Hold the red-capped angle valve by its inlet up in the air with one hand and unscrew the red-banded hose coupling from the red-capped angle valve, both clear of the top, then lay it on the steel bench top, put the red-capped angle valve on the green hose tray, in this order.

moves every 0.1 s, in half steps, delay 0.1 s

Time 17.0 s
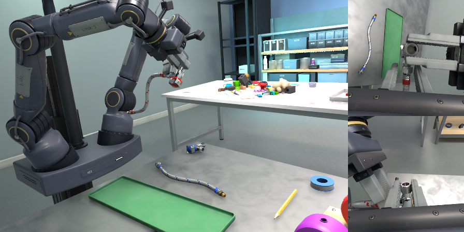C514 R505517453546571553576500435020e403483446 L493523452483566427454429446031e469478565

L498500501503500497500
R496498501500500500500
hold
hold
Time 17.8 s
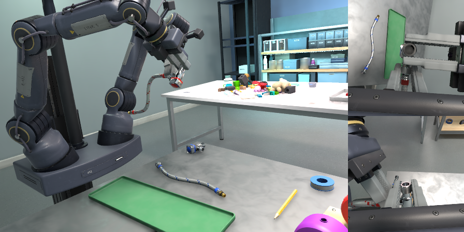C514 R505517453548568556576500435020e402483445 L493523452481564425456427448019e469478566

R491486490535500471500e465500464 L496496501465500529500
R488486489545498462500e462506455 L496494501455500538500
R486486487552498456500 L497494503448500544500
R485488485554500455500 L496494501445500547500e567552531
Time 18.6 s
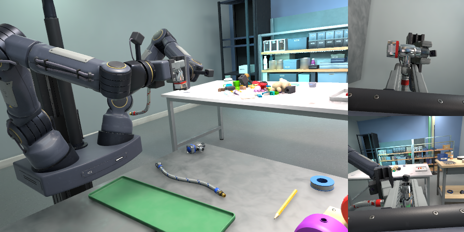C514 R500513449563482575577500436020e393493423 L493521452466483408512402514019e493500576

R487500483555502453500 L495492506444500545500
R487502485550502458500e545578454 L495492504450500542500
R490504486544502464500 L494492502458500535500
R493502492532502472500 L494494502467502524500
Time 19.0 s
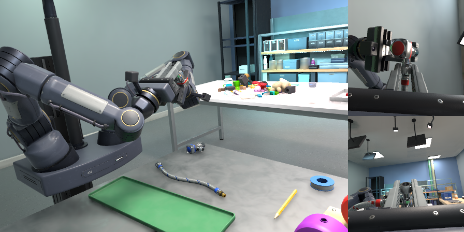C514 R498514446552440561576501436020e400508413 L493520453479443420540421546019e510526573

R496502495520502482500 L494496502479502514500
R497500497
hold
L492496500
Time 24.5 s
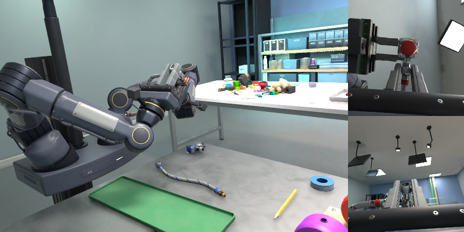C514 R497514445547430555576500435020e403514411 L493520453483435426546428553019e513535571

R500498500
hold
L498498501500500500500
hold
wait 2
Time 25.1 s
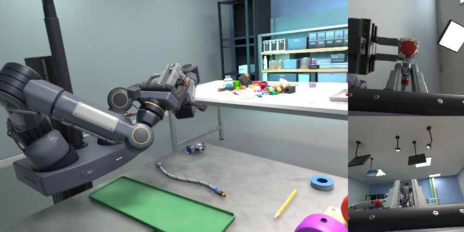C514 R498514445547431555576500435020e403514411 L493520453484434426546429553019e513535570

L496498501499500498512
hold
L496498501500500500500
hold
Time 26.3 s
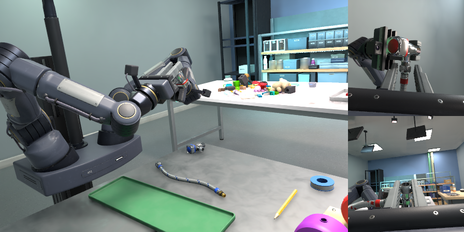C514 R500514448561467572576500435020e394498418 L492521453468469410521406525031e500508577

R510496514445500547500 L498504499557500452500
R513500515445500547500 L499504498557500452500
R511502516445500547500 L498502501557500452500
R508506514444502545500 L498504501556500455500
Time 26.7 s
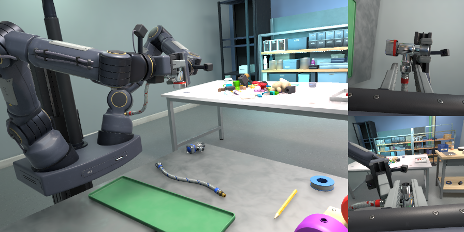C514 R502514450563519575577500436020e392487431 L492522453466518408487402486031e479486573

R510508512444502545500 L500502500556500455500
R508510512450502542500 L500502500550500458500
R507512510457500537500 L502504499545500462500
R505508509467500528500 L501504502533498472500
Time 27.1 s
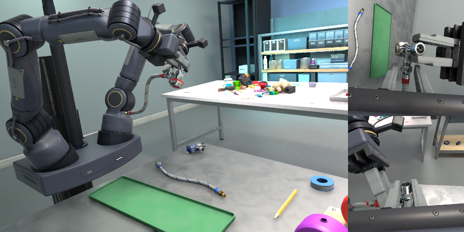C514 R504516453551562560576500435020e400483442 L493523452477558422460421454031e470479567

R502506506479500521500 L501502502522498481470
R499502502490502509500 L499502502512500490500
R498500501497500503500 L498500501
R496498501
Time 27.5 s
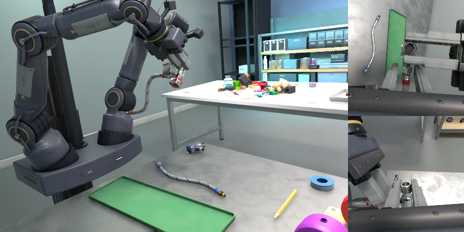C514 R505517453546572553576500435020e404484446 L493523453483567428453430446019e469478565

hold
hold
hold
R496496501505500496500 L496498501497500503500
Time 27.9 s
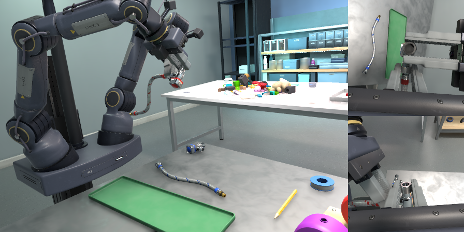C514 R505517453545572553576500435020e404484446 L493523453483567428453430446019e469478566

R496494499510500493500e490498495 L496498501490500509500
R493490496522500483500 L496496499478500519500
R491488492533500472500 L496496501467500528500
R488486489545500462500 L496496499457500537500
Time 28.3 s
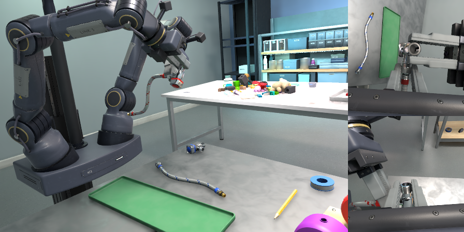C514 R504516453553557563576500435020e398483441 L493523453475554419463418457019e470479568

R486486487552500458500 L496494501450500544500
R485488485556500455500 L496494501445498547500e563548532
R485490485555500453500 L499494502443498548500
R485492485555500453500e499544440 L499494504444498545500
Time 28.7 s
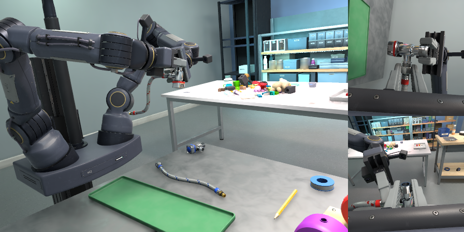C514 R502514450564511576576500435020e392488429 L492522452464510407493401492019e483489574

R483496484557500452500 L497492505445498547500
R485498484555500453500 L495492506443498548500
R485502484555500453500 L495492506443500548500
R487504485552500456500 L495492506448500542500
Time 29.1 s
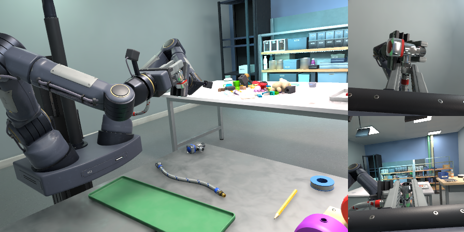C514 R499513447559460570577500436020e395501416 L492521453471462412527409531019e503513577

R490504486545502462500 L495492504454502536500
R491502490533502472500 L492494502464502527500
R494502493522502481500 L492496500478502517500
R497500497512502490500 L492496500490502507500
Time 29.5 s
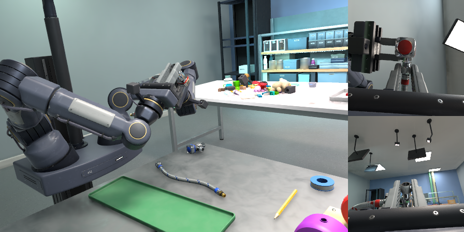C514 R498514445548433556576500435020e402514410 L493520453482436425544427552019e512534572

L492496500
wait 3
L498498501500500500500
hold
hold
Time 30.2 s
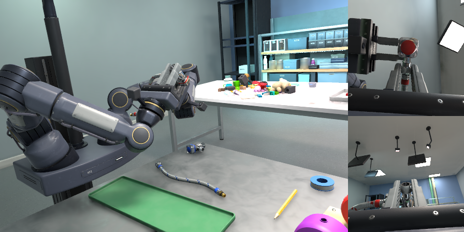C514 R498514445547430554576501435020e402515410 L493520453484435426546429553019e513535571

hold
hold
L496498501499500498512
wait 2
R498498501500500500500 L496498501500500500500
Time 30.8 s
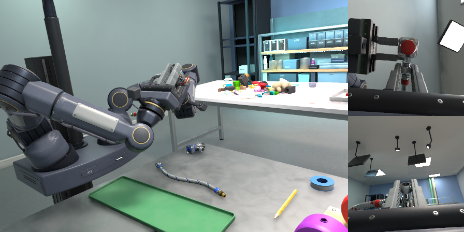C514 R498514445547430554576500435020e402515410 L493520453483435426546428553019e513535571

hold
hold
R499496502499500502500 L496498499503500497500
R499496502492500507500 L494498500508502491500
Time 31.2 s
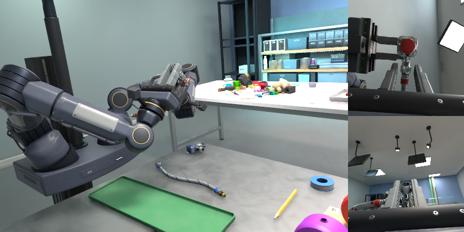C514 R498514445547431555576500435020e402515410 L493520453483435426546428553031e512534571

R499494504482500516500 L492498500518502482500
R502494508470500525500 L494502502530502473500
R504494513460500534500 L496502501540500466500
R506494515452500541500 L498502501548500459500
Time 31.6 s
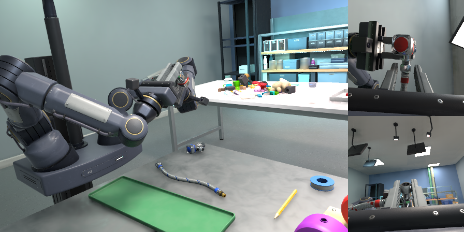C514 R499514446555448565576500435020e396504414 L492521453474451417534415540031e505518576

R508494514446500545500 L498502499555500453500
R510498514445500547500 L498504499557500452500
R511500516445500547500 L498502499555500453500
R511502516447500547500 L500502500554500455500
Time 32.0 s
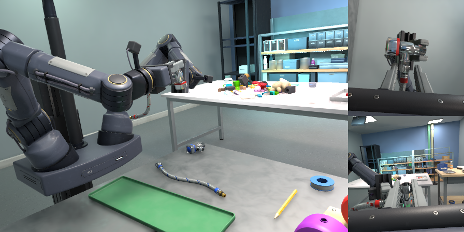C514 R501514449565496576576500435020e391489426 L492522453465496406502400503031e485491575

R510504514446500545500 L500502500556500455500
R510506514444500545500 L500504500556500455500
R510508512448502544500 L500504500554500455500
R508512512453502541500 L500504500547500461500
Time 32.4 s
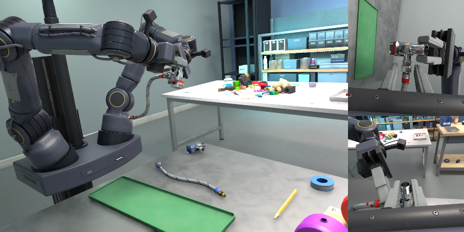C514 R503515452557546568577500436020e397484438 L492522453471543414470411465031e471480569

R505512509463502531500 L500502500537498469500
R502508508475500522500 L501502502527498478500
R499504502487500512500 L499502502515500487470
hold
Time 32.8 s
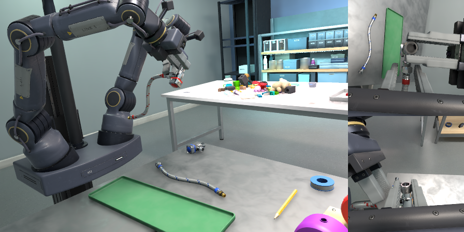C514 R505517453546571554576500435020e403484445 L493523453483567427454429446031e469478566

R496498501
hold
hold
hold
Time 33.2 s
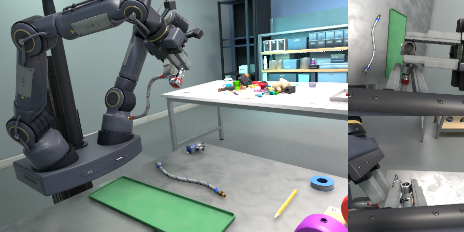C514 R505517453545572552576500435020e403484445 L493523453483568428453430445019e469478566

R498496501503500497500 L498498501497500503500
R496494499508500493500 L498498501492500507500
R493492498519500486500e481496485 L496498501482500516500
R492488494531500477500 L496496501472500525500
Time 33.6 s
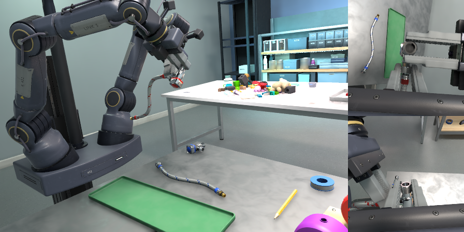C514 R505517453548568555576500435020e401483443 L493523453481564425456426449019e469478567

R489486491541500467500 L496496501460500534500
R486486487548500459500 L496494499452498541500
R486488487553500453500 L496494501446498545500
R485490485557500452500 L499494502445498547500e578564534
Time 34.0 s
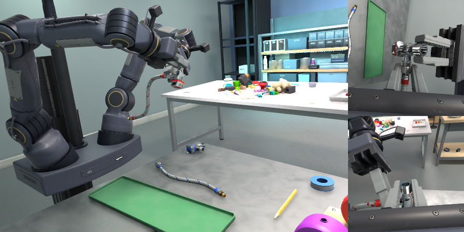C514 R503514451561534571576500435020e392485433 L492522453468532411478406474019e476483572

R485492485557500452500 L499494502443498548500
R485496484555500453500 L499492504443500548500
R483498484557500452500e522566438 L497492505443500548500
R485500484555500453500 L495492506443500548500
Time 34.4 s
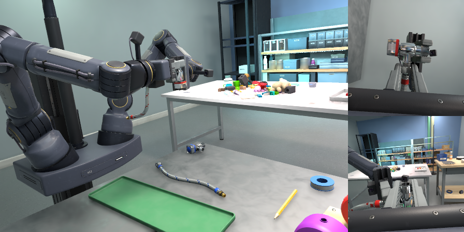C514 R501513448564483575576500435020e392496419 L492521453465484408512402513019e496504577

R485504485554500455500 L495492506444498545500
R488504489547500459500 L497492503453500539500
R490502493537500469500 L496494501463500530500
R493502496525500478500 L496496499475500520500
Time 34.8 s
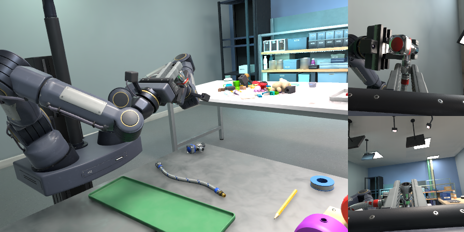C514 R498514446552440560576500435020e400512410 L492520454477443421540421546019e511531573

R493500498515500487500 L496498501487500512500
hold
hold
hold
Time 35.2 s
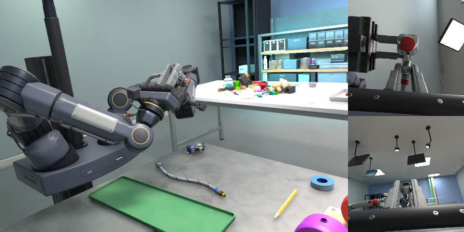C514 R498514445548431554576501435020e402516409 L492520454482435426545428553019e513536571

hold
hold
L496498501
L493498504
L486498517
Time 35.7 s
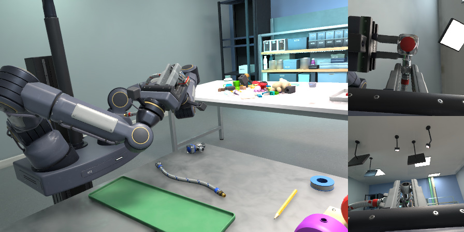C514 R498514445548431554576501435020e402516409 L492520454482435426545428553019e513536571

R496498495 L484498525503500497500
R492500479495500504500 L507502519516496485500
R488506466486500510500 L535510500533492472500
R487510462476500519500 L551516487546488466500
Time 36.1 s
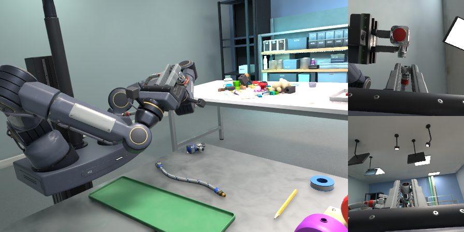C514 R497515441550435558576500435020e399514409 L494521457478446419536418545019e508526578

R489516468468500526500 L549518482552484464500
R492520473461500532500 L548520480554482464500
R493526475454500536500 L550522479556484463500
R493528475451500539500 L552526479556484465500
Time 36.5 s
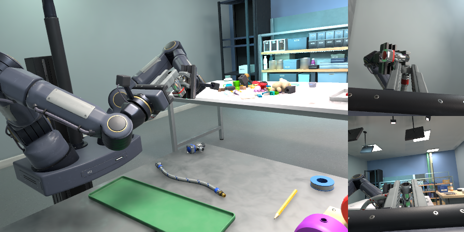C514 R495520435561465571576500435020e392504412 L505526452479487403508401512019e495503578

R490530474452500541500 L554528478557482467500
R490534472452500541500 L557530479560482470500
R489536470453500541500 L557530481559482473500
R489538470451500539500 L557532481559482473500
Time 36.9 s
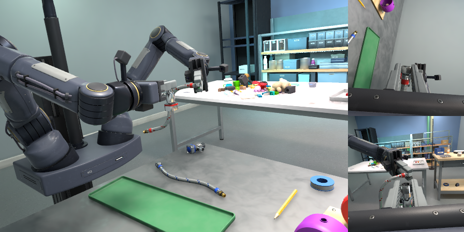C514 R493527429564510576576500435020e390495419 L516533448492531405486405470019e484488567

R487540470451500539500 L558534483561484474500
R485542471452500541500 L556536486562484478500
R485542469450502542500 L555540488564482477500
R485544469450500542500e536484539 L551544489565486479500
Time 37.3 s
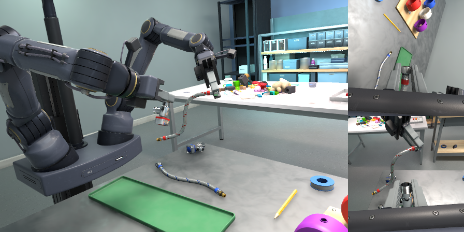C514 R491536422555554564576500435020e393490426 L529540444511568427477431432019e478482549

R485544469452500541500e543490540 L550546492565488481500
R485548469450500542500 L548550492567492481500
R482548468450500542500 L542550494565496481500
R481548470448500544500 L538552495558500485500
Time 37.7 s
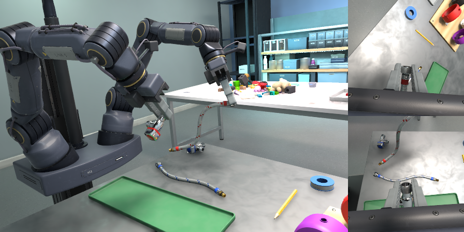C514 R487546415534586539576500435020e402488434 L540549442526590465474472408019e477487525

R481552470448500544500 L536558494549502488500
R483562470450498542500 L537572489533504492500
R482576468455498538500 L537584483521510494500
R485588471470500525500 L537598483510522497500
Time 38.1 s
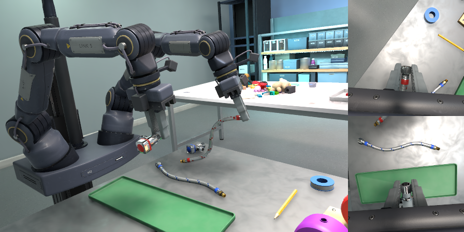C514 R484559407505600505576500435020e413490443 L548563439532594489470499405019e481500508

R488592479 L529602483502534499500
R490588486497500503500 L521598488500536500500
R494582493e523524493 L514592492500532500500
R498562499 L511578495498524501500
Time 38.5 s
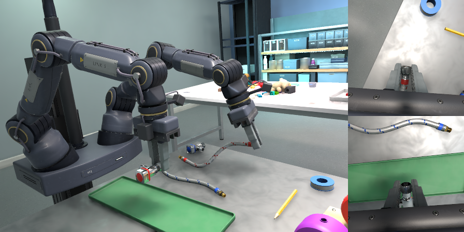C514 R482577404500600500576500435020e417495442 L553583436530594483449501414019e488510506

R498540501 L507568496498518501500
R498518501 L504544499
L500532500
R499500502 L500514500
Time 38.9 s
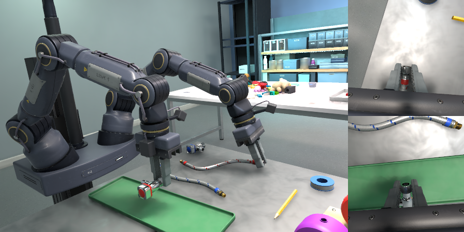C514 R482583404500600500576500435020e419496441 L555594436528594480442500419019e491515506

L500508500
hold
R498498501 L499500502
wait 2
L499500502500500500518
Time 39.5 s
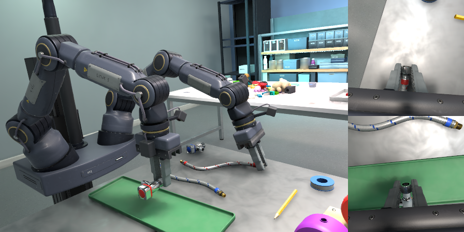C514 R482583404500600500576500435020e419496441 L555595435528594480442500419019e491516505

hold
hold
hold
L498498501
hold
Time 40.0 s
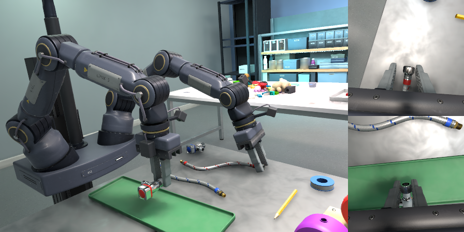C514 R482583404500600500576500435020e419496441 L555596436528594480442500419037e491516505

hold
R498500501 L498492501
R498502501 L496486501
R499506502 L496476501
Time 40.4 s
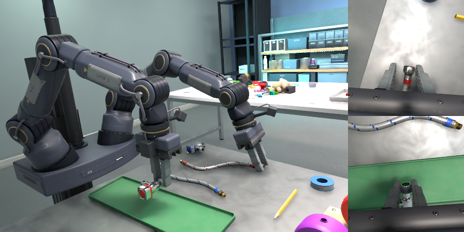C514 R482584404500600500576500435020e419497441 L555595435528594480442500419037e491515505

R497510503 L497468503
R497514503 L495456504
R498518501 L490446507500500500509
R498522501 L484436511
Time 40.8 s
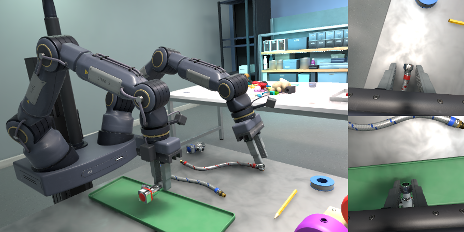C514 R482587404500600500576500435020e420497441 L554586436528594480442500419037e490511507

R498526501 L482434516500500500517
R498524501 L480440516
R498522501 L478446517500500500511
R498518501 L480458516
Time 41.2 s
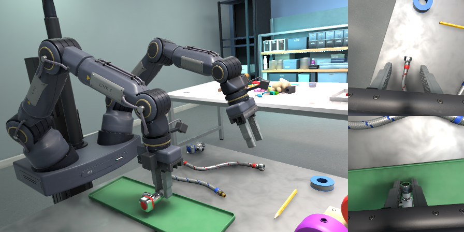C514 R482593404500600500576500435020e421499440 L550574439528594480442500419056e486503512

R499514502 L483466513
R499508502 L486478510
R498504501 L492486507
L495494504
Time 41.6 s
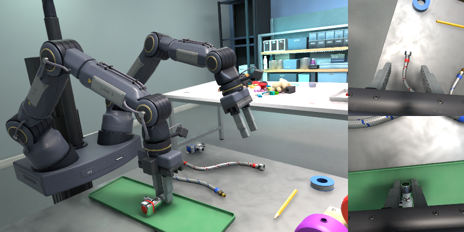C514 R482595404500600499576500435020e422500440 L548569441528594479442500419056e484499514

R498502501
hold
L499498502
R498500501502500499516
hold
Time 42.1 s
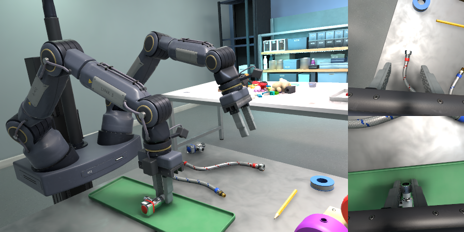C514 R482595404500600500576500435020e422500439 L548569441528594480442500419056e484498514

hold
hold
L498498501
hold
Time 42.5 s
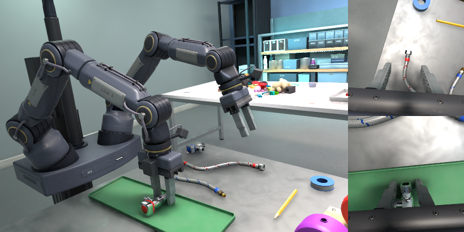C514 R482595404500600500576500435036e422501439 L548569441528594480442500419056e484498514

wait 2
R498494501
R498484501
R497472503
R495448506
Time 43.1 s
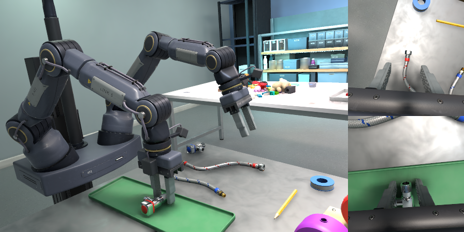C514 R482593404500600500576500435036e421499439 L548569441528594480442500419056e484498514

R492426507498500501512
R486412510
R482414516500500500519
R478428519
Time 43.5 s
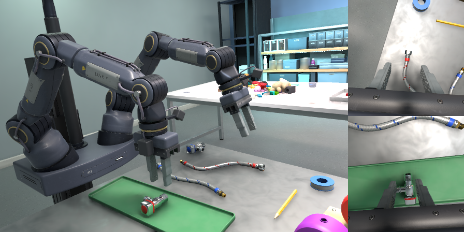C514 R480578405500600499576500435044e415492443 L548569441528594480442500419056e484498514

R478446517500500500505e478474517
R483466513
R490478509
R493490506
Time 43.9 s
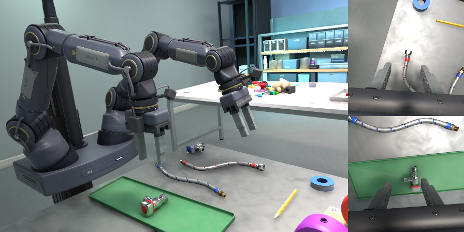C514 R477568408500600500576500435056e410487445 L548569441528594480442500419056e484498514

hold
hold
hold
hold
